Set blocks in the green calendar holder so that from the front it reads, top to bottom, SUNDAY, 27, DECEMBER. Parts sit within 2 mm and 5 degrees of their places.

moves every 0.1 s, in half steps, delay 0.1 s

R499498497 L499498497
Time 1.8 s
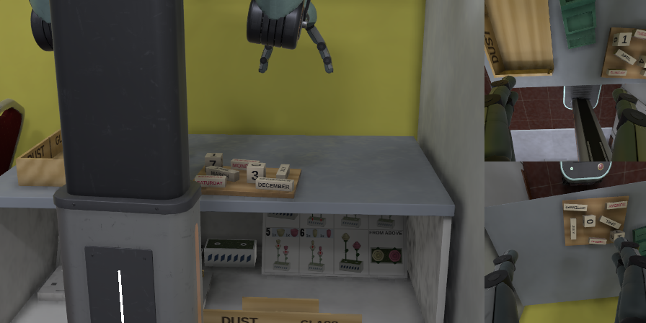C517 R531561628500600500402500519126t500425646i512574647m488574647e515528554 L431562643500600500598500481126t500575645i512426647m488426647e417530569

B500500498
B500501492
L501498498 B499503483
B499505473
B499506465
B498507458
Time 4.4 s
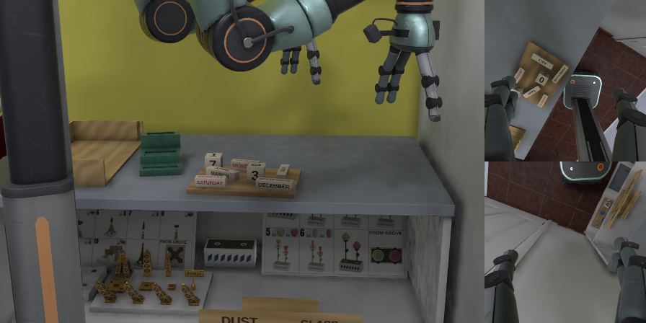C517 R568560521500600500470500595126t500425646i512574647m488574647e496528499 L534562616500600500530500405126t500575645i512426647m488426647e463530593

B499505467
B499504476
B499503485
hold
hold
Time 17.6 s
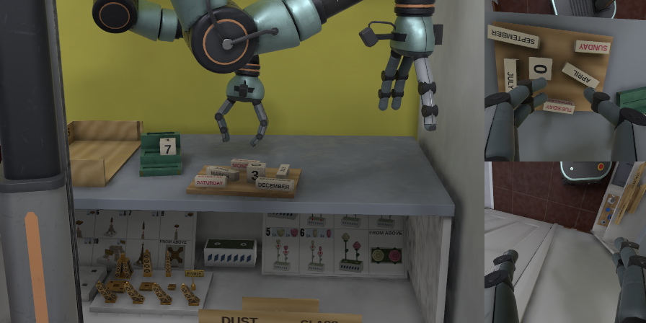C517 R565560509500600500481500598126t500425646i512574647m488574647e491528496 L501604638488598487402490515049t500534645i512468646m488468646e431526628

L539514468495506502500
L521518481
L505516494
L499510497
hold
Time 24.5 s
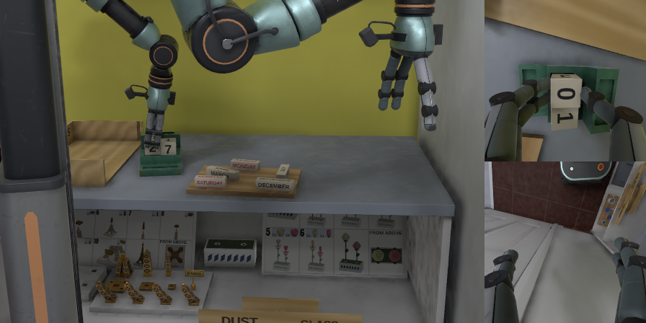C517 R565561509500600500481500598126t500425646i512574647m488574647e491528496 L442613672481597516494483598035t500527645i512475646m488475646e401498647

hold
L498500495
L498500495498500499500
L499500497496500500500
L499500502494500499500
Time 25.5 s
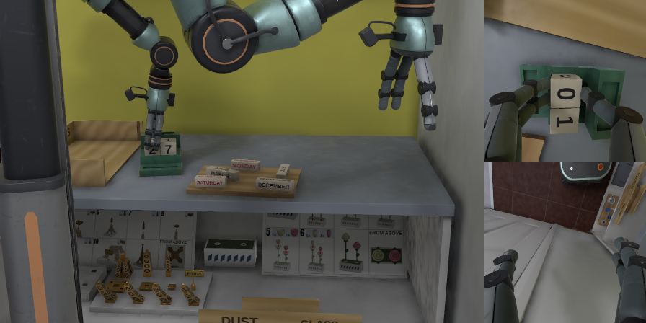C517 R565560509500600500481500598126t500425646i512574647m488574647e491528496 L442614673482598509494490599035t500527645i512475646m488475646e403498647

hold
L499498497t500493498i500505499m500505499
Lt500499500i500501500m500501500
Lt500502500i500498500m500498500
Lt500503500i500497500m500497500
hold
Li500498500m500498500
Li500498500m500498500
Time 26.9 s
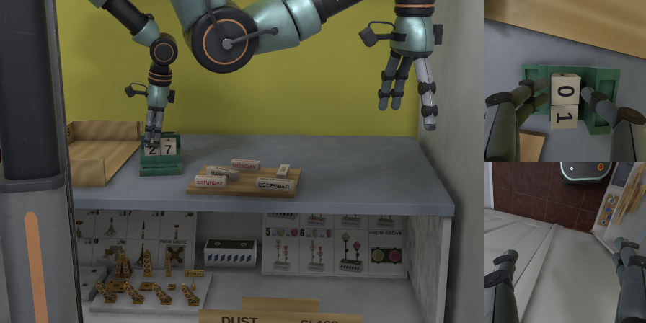C517 R565560509500600500481500598126t500425646i512574647m488574647e491528496 L442611672482598509494490599043t500531645i512470646m488470646e403496649

L499470497
L497482496m500499500
hold
L498496499i500499500
hold
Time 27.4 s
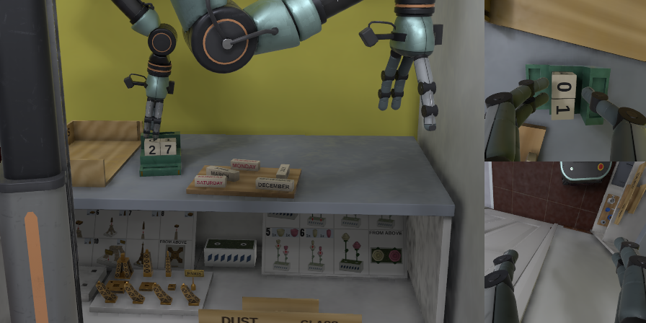C517 R565560509500600500481500598126t500425646i512574647m488574647e491528496 L442606672482598509494490599044t500531645i512470646m488469646e403488655

hold
L502490496500498500500t500509500i500491500m500491500
L506480492500496500500t500517500i500483500m500483500
L524474479504488497500t500523500i500477500m500477500
L546476463505478494500
L566482448506466492500t500510500
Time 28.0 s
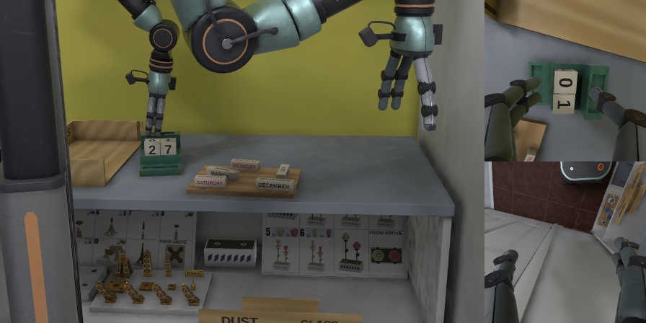C517 R565560509500600500481500598126t500425646i512574647m488574647e491528495 L445603671483598509490489599074t500546645i512455647m488455647e404485657

L580488439505460491500
L584494435505458489500
L587498434505458489500i500499500m500499500
L588500432505456491500
L590502433503456490500
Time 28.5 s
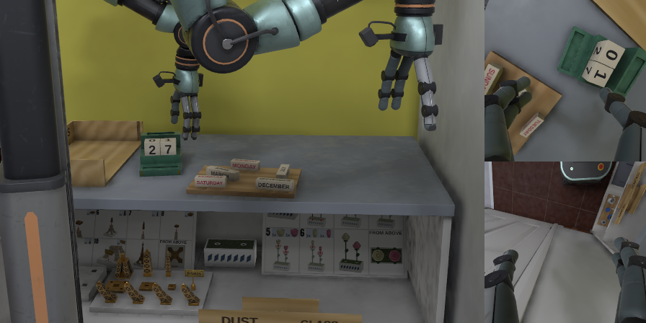C517 R565560509500600500481500598126t500425646i512574647m488574647e491528496 L465601656488599509456487589094t500556646i512445647m488445647e405501647

L588504432501460489500
L588506432500460491500
L587508434499460493500
L586508436499460493500
L587510434497462492500
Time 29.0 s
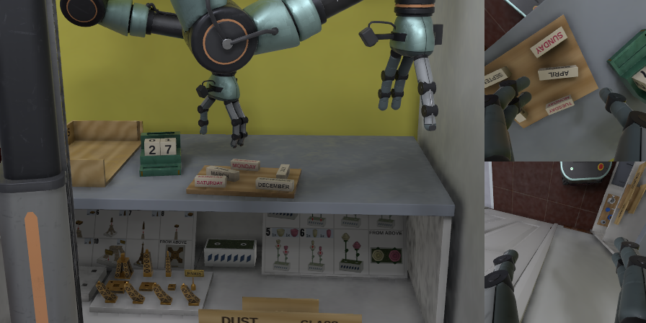C517 R565560509500600500481500598126t500425646i512574647m488574647e491528496 L489603639493600506425491565094t500556646i512445647m488445647e417523625

L587512434497464492500
L581516438497466492500
L574518443496468494500
L559522454496474494500
L544524466498482495500
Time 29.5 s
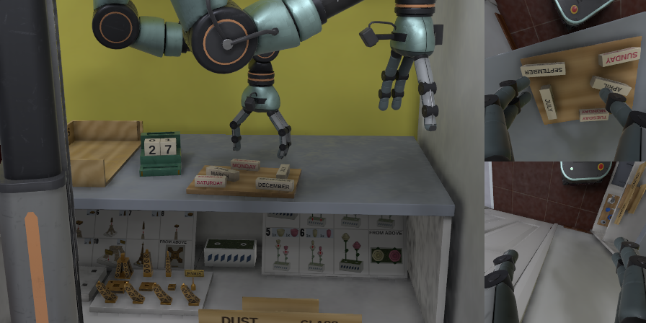C517 R565561509500600500481500598126t500425646i512574647m488574647e491528496 L512607622498600501407497537094t500556646i512445647m488445647e436533606

L525522481499490497500
L509516491
L501510498
L498502499
hold
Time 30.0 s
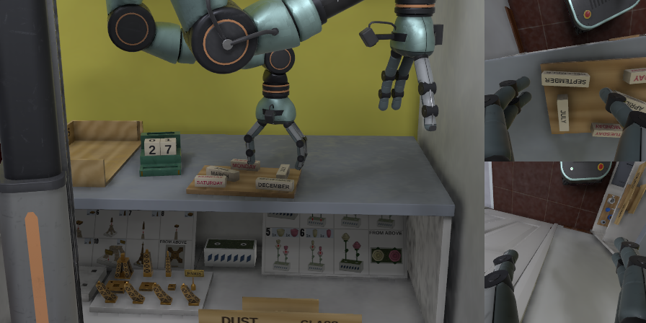C517 R565561509500600500481500598126t500425646i512574647m488574647e491528496 L519612617499600500404499529094t500556646i512445647m488445647e443534601

hold
L496504498
L496512498
L498520499
L497526501
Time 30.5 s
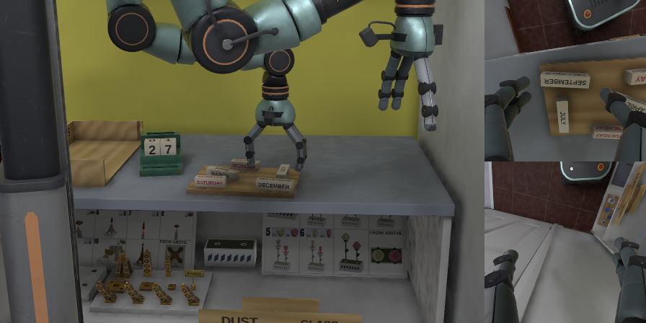C517 R565561509500600500481500598126t500425646i512574647m488574647e491528496 L518614617499600500404499529094t500556646i512445647m488445647e443534601

L497528501499500497500
L498528499
L498526499
L498522499
L498514499
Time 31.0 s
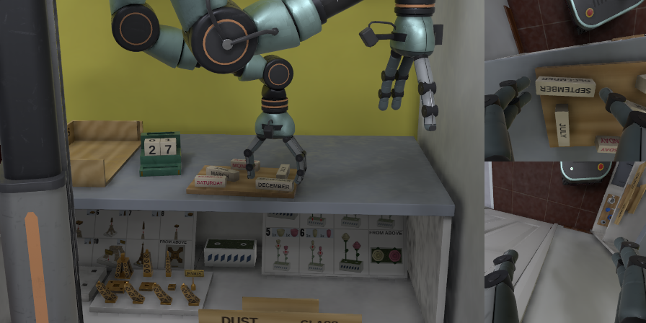C517 R565561509500600500481500598126t500425646i512574647m488574647e491528496 L518621617500600500404500529094t500556646i512445647m488445647e446534601

L498506499
L498502499
hold
hold
hold
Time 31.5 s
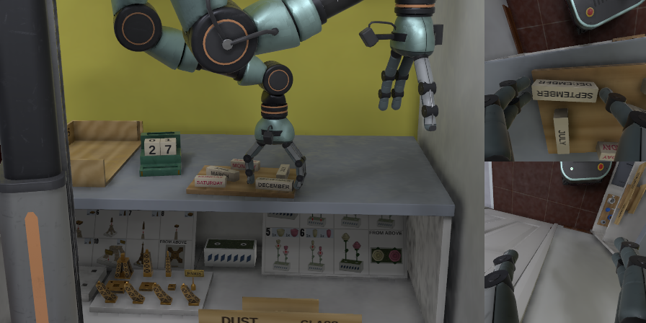C517 R565561509500600500481500598126t500425646i512574647m488574647e491528496 L518624617500600500404500529094t500556646i512445647m488445647e446534601

Lt500494500i500505500m500505500
hold
Li500505500m500505500
Li500505500m500505500
Li500505500m500505500
Lt500503500i500501500m500501500
Lt500496500i500503500m500503500
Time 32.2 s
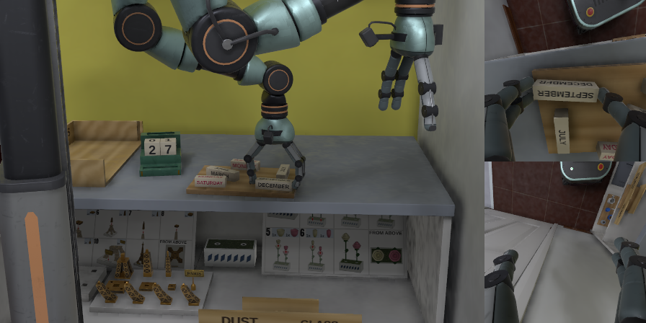C517 R565561509500600500481500598126t500425646i512574647m488574647e491528496 L518624617500600500404501529084t500552645i512451646m488451647e446534601

Lt500489500i500507500m500507500
Lt500485500i500511500m500511500
Li500511500m500511500
L498492499t500485500i500514500m500514500
L498484499t500484499
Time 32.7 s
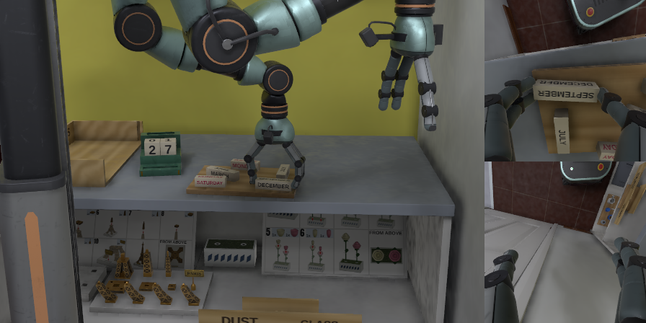C517 R565561509500600500481500598126t500425646i512574647m488574647e491528496 L518624617500600500404500529081t500551646i512452647m488452647e446534601

L489470504500498500500
L478454509502496501500
L458448521503494499500
L435454535503490499500
L418464546504488500500
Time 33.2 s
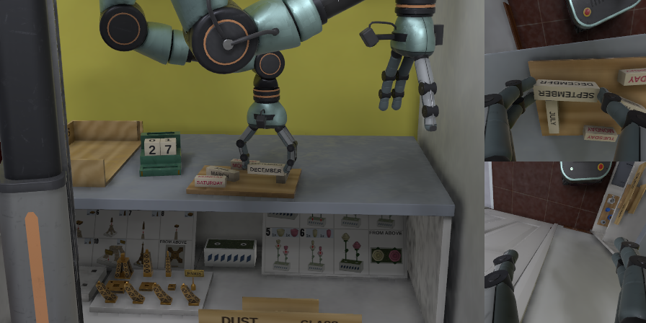C517 R565561509500600500481500598126t500425646i512574647m488574647e491528496 L512614621501600501403501525081t500551645i512453647m488453647e439534603

L415476549504488500500
L413484548504488500500
L412488550504486500500
L410492551504486497500
L410496549504488497500
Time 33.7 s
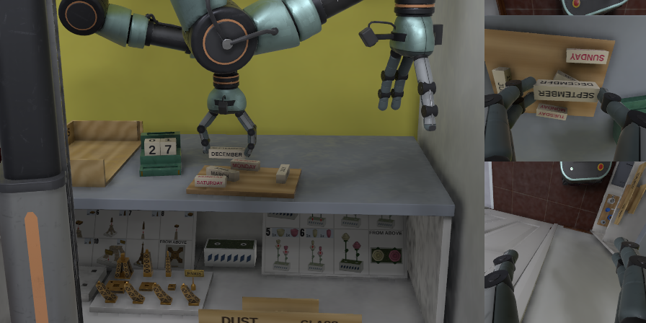C517 R565561509500600500481500598126t500425646i512574647m488574647e491528496 L489609634501600505401500514081t500551645i512453647m488453647e416526618

L409500548504486500500
L410502549504486500500
L412504550505486498500
L412508550505488498500
L411514547504488497500
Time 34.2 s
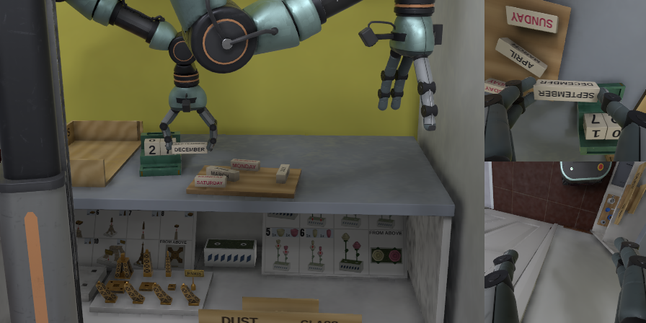C517 R565560509500600500481500598126t500425646i512574647m488574647e491528496 L466610648501600509400501501081t500551645i512453647m488453647e401509634

L417520545504488497500
L432528537504490497500
L449534526503492499500
L469532513
L487524504
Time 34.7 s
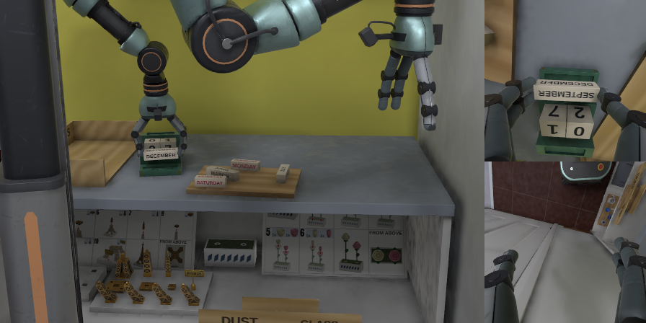C517 R565560509500600500481500598126t500425646i512574647m488574647e492528496 L449617658502599512400503492081t500551645i512453647m488453647e395499640

L496514498502500501500
hold
hold
hold
L502502501501500498500
L504504502
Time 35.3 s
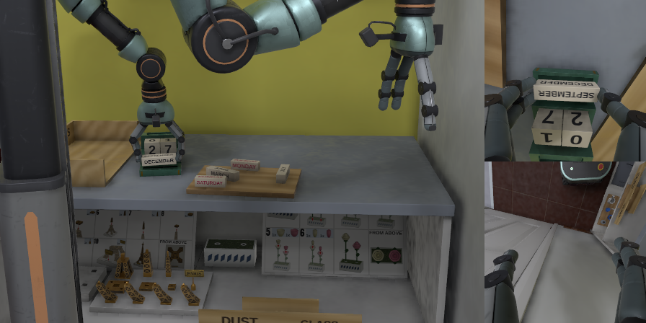C517 R565561509500600500481500598126t500425646i512574647m488574647e492528496 L448620658502599512400503492081t500551645i512453647m488453647e396502637

L503506499
L501506498
L499504497
L499502497
L497502496
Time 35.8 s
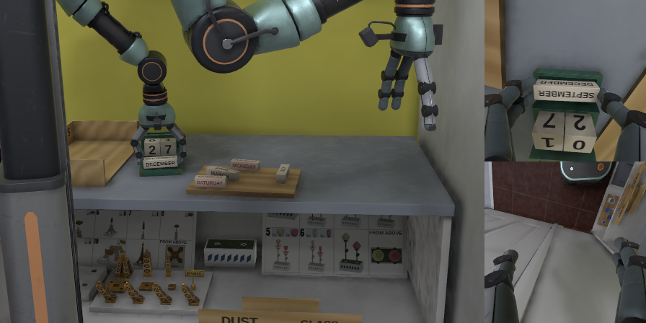C517 R565561509500600500481500598126t500425646i512574647m488574647e492528496 L449622659502599513400503492081t500551645i512453647m488453647e397504636

L496502496
L496500496498500499500
L496500496
L496502498493500501500
L499502502487500503500
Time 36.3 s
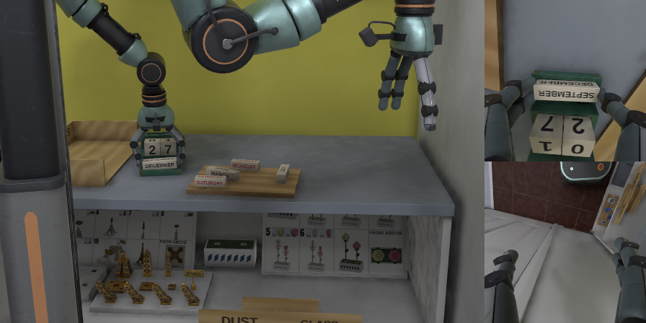C517 R565561509500600500481500598126t500425646i512574647m488574647e492528496 L448623658503599512400504492081t500551645i512453647m488453647e397505635

L500502504485500504500
L500500504486500502500
L501498503491500500500
hold
hold
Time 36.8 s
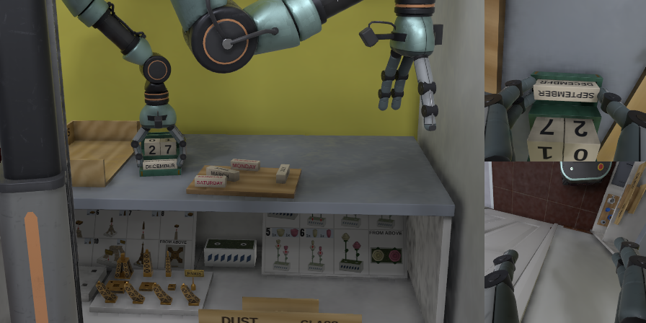C517 R565561509500600500481500598126t500425646i512574647m488574647e492528496 L448624659501600500400501492081t500551645i512453647m488453647e400505638

hold
Lt500492500i500506500m500506500
Lt500501500i500501500m500500501
Lt500501500i500498500m500498500
Lt500502500i500497500m500497500
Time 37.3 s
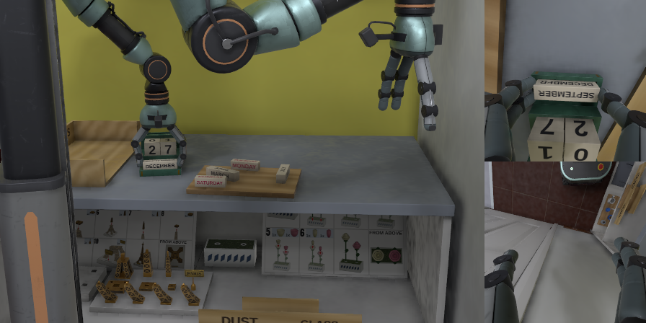C517 R565561509500600500481500598126t500425646i512574647m488574647e492528496 L448623659501600500400501492082t500552645i512452647m488452647e400505638

Lt500503500i500496500m500496500
Lt500504500i500496500m500496500
Lt500502500
hold
L499494497t500499500
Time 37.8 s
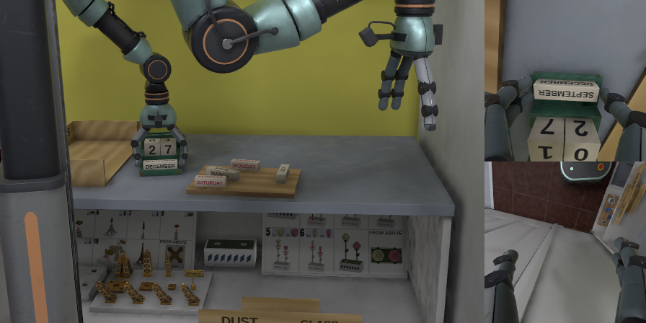C517 R565561509500600500481500598126t500425646i512574647m488574647e492528496 L448623659501600500400501492091t500556645i512447647m488447647e400505638

L499484497500498500500
L501470494499488502500
L508460488496474504500
L515458483495456506500
L522462478491440509500
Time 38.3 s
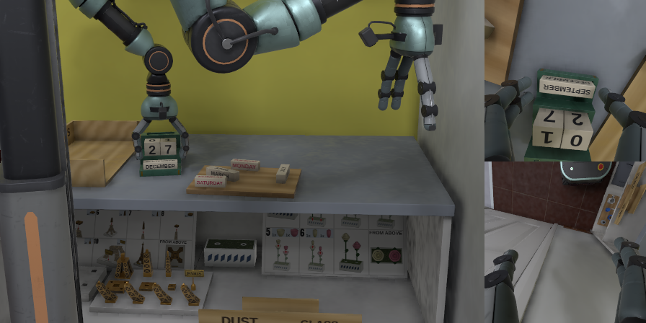C517 R565560509500600500481500598126t500425646i512574647m488574647e492528496 L450617658499600498402499479091t500555645i512447647m488447647e399500642

L527470473489428512500
L527478473491428513500
L527482473492428516500
L525484472492428516500
L528488471491428518500
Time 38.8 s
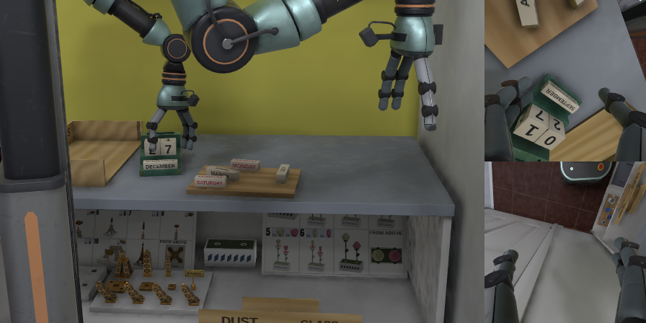C517 R565560509500600500481500598126t500425646i512574647m488574647e492528496 L457611651491599487435484425091t500555645i512447647m488447647e403500645

L528490471490428520500
L529490474490428520500
L527492473491430522500
L527492473490430524500
L527494473489434526500
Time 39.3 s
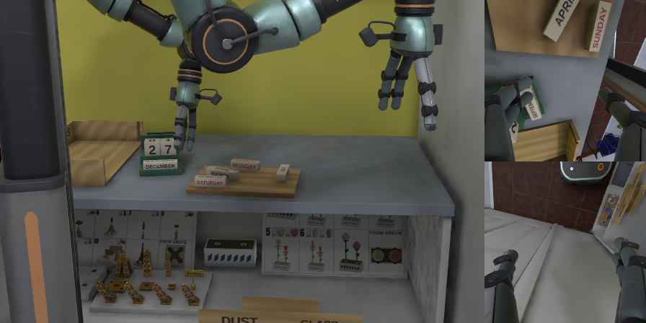C517 R565561509500600500481500598126t500425646i512574647m488574647e491528496 L464609644486595471498470405091t500555645i512447647m488447647e409507643

L527494473490434529500
L528496471489434530500
L528496471488436532500
L530498472489436535500
L527500473488440537500
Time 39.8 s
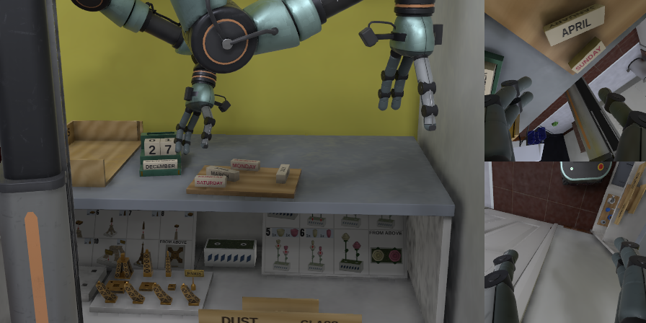C517 R565560509500600500481500598126t500425646i512574647m488574647e491528496 L472608637484586452560470426091t500555645i512447647m488447647e417514640

L528502471487440538500
L527504473487444538500
L527506473488448541500
L523510476488456537500
L519514480492468529500
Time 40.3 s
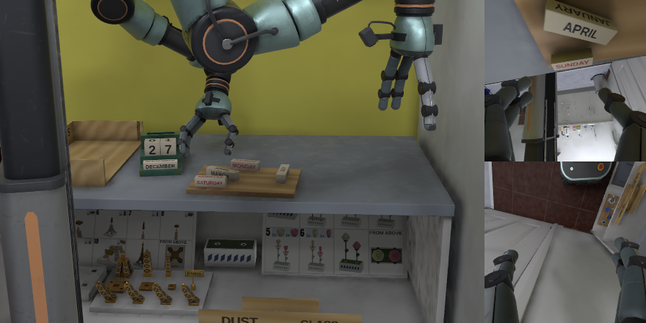C517 R565560509500600500481500598126t500425646i512574647m488574647e491528496 L479609630484574435595493469091t500555645i512447647m488447647e429521636

L512516486495480520500
L504514493497490510500
L500508496
L498502499
hold
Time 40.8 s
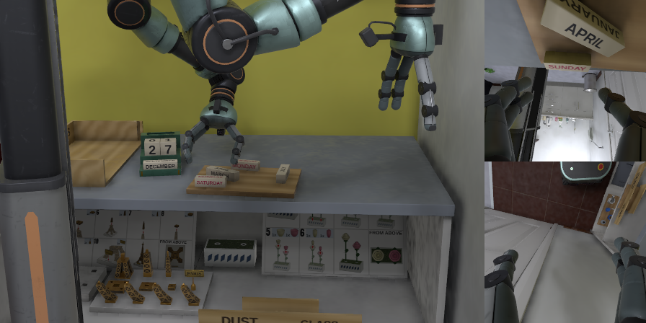C517 R565561509500600500481500598126t500425646i512574647m488574647e491528496 L482613627484569429598504482091t500555645i512447647m488447647e438524633

hold
hold
L499502497t500495500i500504500m500504500
L499508497
L499514497i500504500
L498520499i500501500m500501500
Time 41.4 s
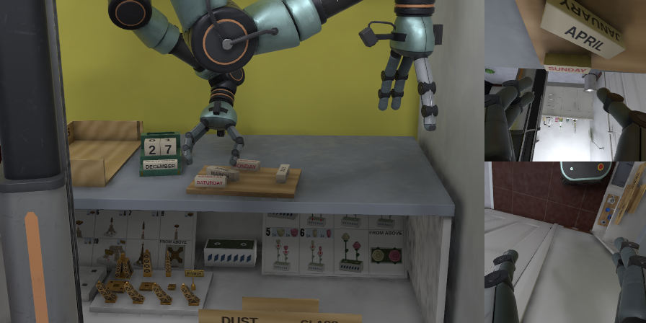C517 R565561509500600500481500598126t500425646i512574647m488574647e491528496 L482614627484569430598504482085t500552645i512450647m488449647e439524633

L498522499t500494500i500505500m500504500
L500522500t500501500i500501500m500500499
L498522499t500495500i500506500m500505500
L499522497t500502500i500499500m500499500
L499520497502502501500i500498500
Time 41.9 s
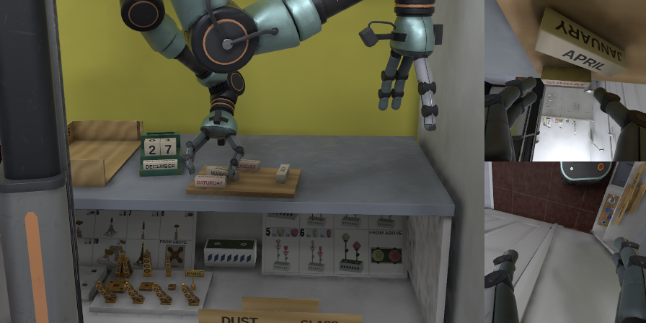C517 R565560509500600500481500598126t500425646i512574647m488574647e491528496 L482620628485569429598504482078t500548645i512453647m488452647e446525631

L499516497
L499510497
L499504497
L498500499
hold
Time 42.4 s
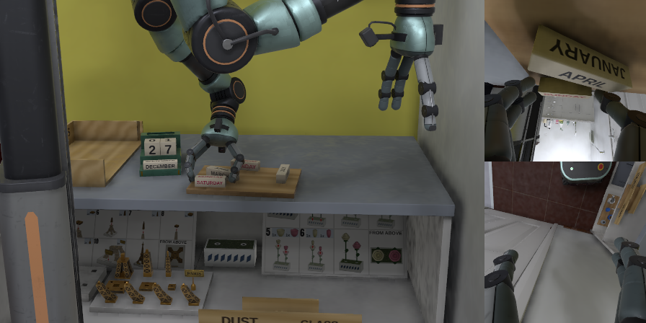C517 R565561509500600500481500598126t500425646i512574647m488574647e491528496 L482624627484569430598504481080t500549645i512452647m488452647e452525630

hold
Lt500496500i500504500m500504500
Lt500495500i500505500
Lm500504500
Lt500497500i500505500m500505500
Li500505500m500505500
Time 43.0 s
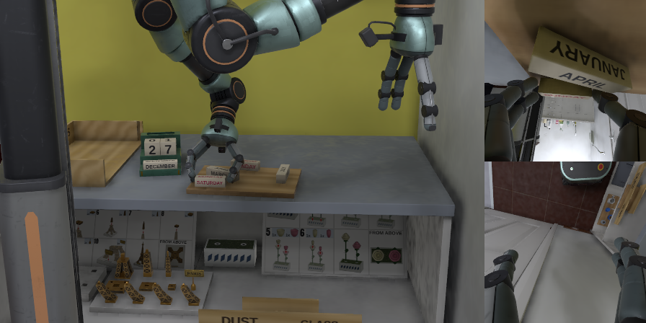C517 R565561509500600500481500598126t500425646i512574647m488574647e491528496 L482624628484570430598504481072t500545645i512456647m488455647e452525630

Lt500497500i500505500m500505500
Lt500495500i500505500m500505500
Lt500499500i500500499m500500499
Lt500495500i500504500m500504500
Lt500489499i500507499m500508499
Lt500485498i500511499m500512499
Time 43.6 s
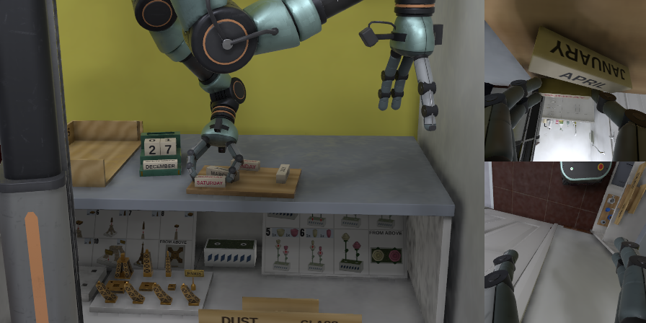C517 R565561509500600500481500598126t500425646i512574647m488574647e491528496 L482624628484570430598504481065t500543646i512461646m488459647e452525630

Li500508499m500512499
Lt500484498i500513498m500512499
Li500514498
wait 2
L497496496
L497490496
L496478498499502497500
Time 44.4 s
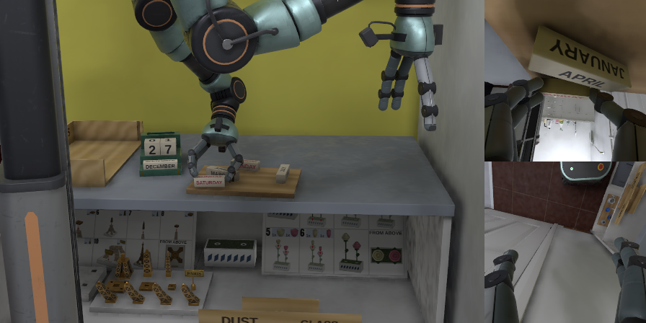C517 R565561509500600500481500598126t500425646i512574647m488574647e491528496 L482624627483570430598505481060t500539645i512462647m488462646e452525630

L496466503501506494500
L494452508502520487500
L489442512502536479500
L487444518502552470500
L483456521501562467500
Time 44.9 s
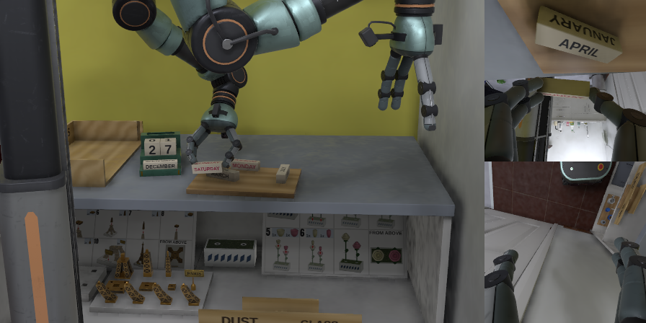C517 R565560509500600500481500598126t500425646i512574647m488574647e491528496 L481614629480572434594496467060t500539645i512462647m488462647e439524633

L485466521499566466500
L485472521496568469500
L484476523495570470500
L482480522494570472500
L482482522493572474500
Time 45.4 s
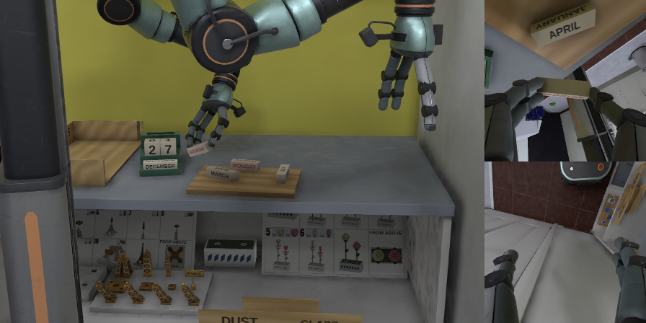C517 R565561509500600500481500598126t500425646i512574647m488574647e491528496 L477605636467579449554472420060t500539645i512462647m488462647e432522636

L484484523491572478500
L484486523490572479500
L484486523488572480500
L482486522487574482500
L483488521487576487500
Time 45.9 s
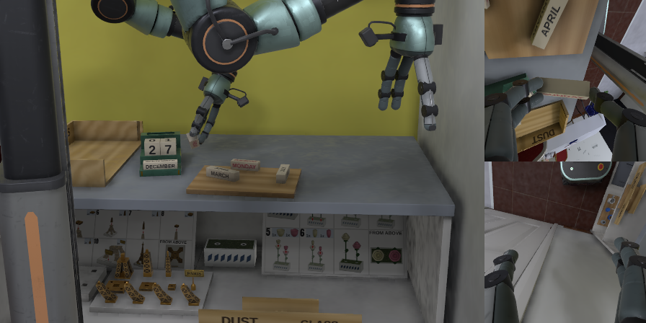C517 R565561509500600500481500598126t500425646i512574647m488574647e491528496 L472602643457584468488459410060t500539645i512462647m488462647e429520637

L483490521486576488500
L485490521485576490500
L482490522483574494500
L483492521484574496500
L482492522483576498500
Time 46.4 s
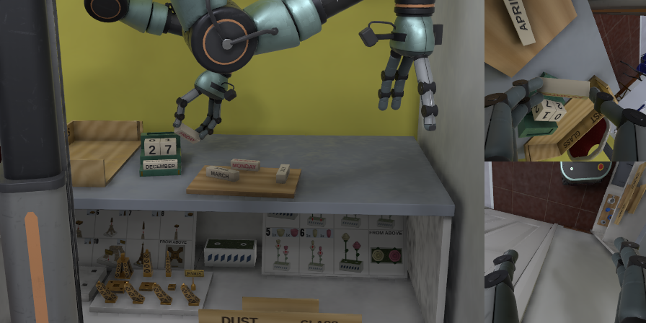C517 R565561509500600500481500598126t500425646i512574647m488574647e491528496 L468600650450586489431453446060t500539645i512462647m488462647e426520636

L482492522481576502500
L482492522482574504500
L483494521482574504500
L483494521482574509500
L482494522481576511500
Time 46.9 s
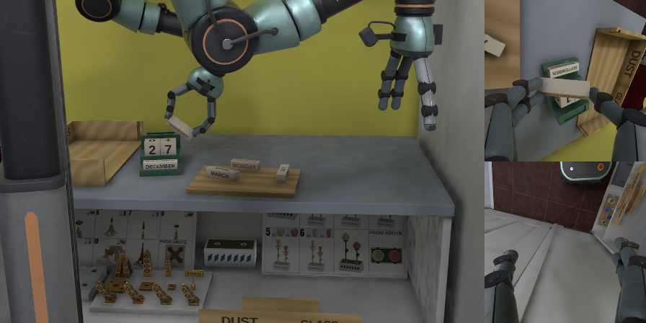C517 R565561509500600500481500598126t500425646i512574647m488574647e491528496 L464598657449585509415448510060t500539645i512462647m488462647e421520635

L482496522482574513500
L482496522483572516500
L482496522482574518500
L483498521481574520500
L481498520484572523500
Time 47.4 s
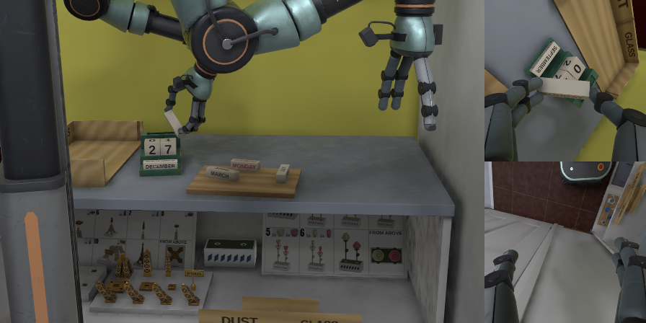C517 R565561509500600500481500598126t500425646i512574647m488574647e491528496 L459597664451582530450446567060t500539645i512462647m488462647e416518633

L480498521486572524500
L482498522485572526500
L482500522486570529500
L482500522486570531500
L482502522487570534500
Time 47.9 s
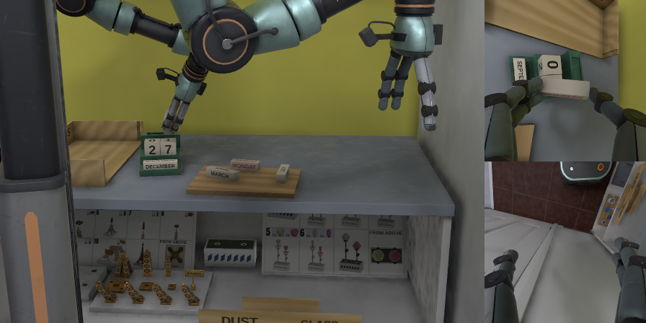C517 R565560509500600500481500598126t500425646i512574647m488574647e491528496 L455597671459577548515454587060t500539645i512462647m488462647e409516631

L480502521489568535500
L480504521491568536500
L480504521493566537500
L480508521493566541500
L483510521495562540500
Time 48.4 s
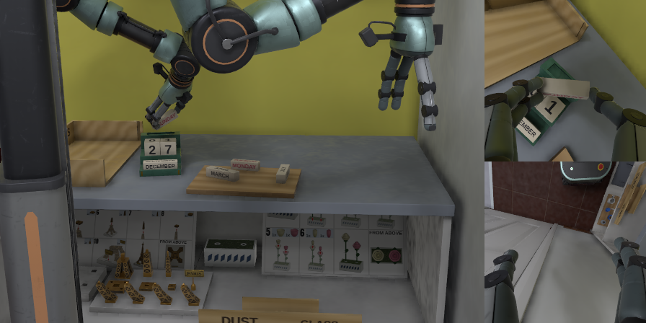C517 R565561509500600500481500598126t500425646i512574647m488574647e491528496 L451599678470571563576478561060t500539645i512462647m488462647e403513629

L484512519497556537500
L485518517497548532500
L489524512498538526500
L493522505500520513500
L497518501502508505500
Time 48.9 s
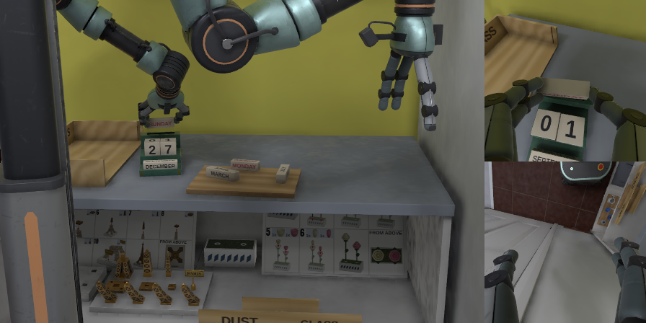C517 R565561509500600500481500598126t500425646i512574647m488574647e492528496 L447603683480566573598508519060t500539645i512462647m488462647e400513626

hold
hold
hold
L496498500503500499500
L494500504506500501500
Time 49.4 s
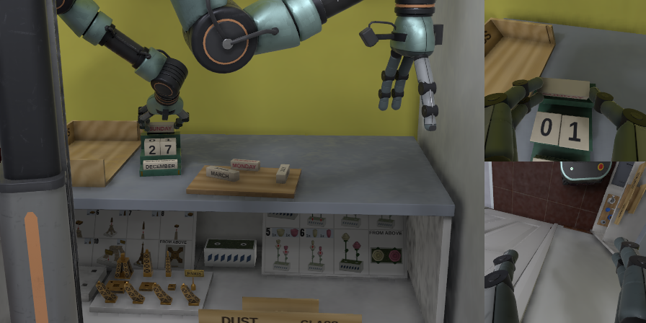C517 R565561509500600500481500598126t500425646i512574647m488574647e492528496 L447606683481565574598510516060t500539645i512462647m488462647e401515624

L496502503
L500504500
L498504499
L497504496
L500502496
